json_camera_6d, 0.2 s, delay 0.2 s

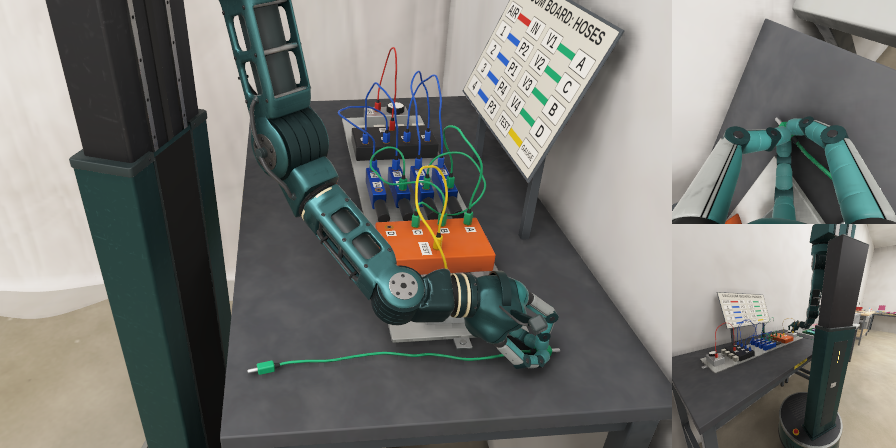R 298 176 882, 72 55 43, -69 64 34, 1, tips 0 0 144, 11 6 152, -12 7 151. Base. Camera 647, 0 -84 -54
{"arm": {"position": [0.298, 0.176, 0.882], "rotation": [0.086, 0.538, -0.838, -0.688, 0.640, 0.341], "gripper": 0.001, "thumb": [0.000, 0.000, 0.144], "index": [0.011, 0.006, 0.152], "middle": [-0.012, 0.007, 0.151]}, "base": [0.000, 0.000, 0.000]}

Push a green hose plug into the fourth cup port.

{"arm": {"position": [0.295, 0.123, 0.850], "rotation": [0.201, 0.425, -0.883, -0.687, 0.703, 0.182], "gripper": 0.032, "thumb": [0.000, 0.013, 0.136], "index": [-0.027, -0.014, 0.115], "middle": [0.025, -0.013, 0.116]}, "base": [0.000, 0.000, 0.000]}
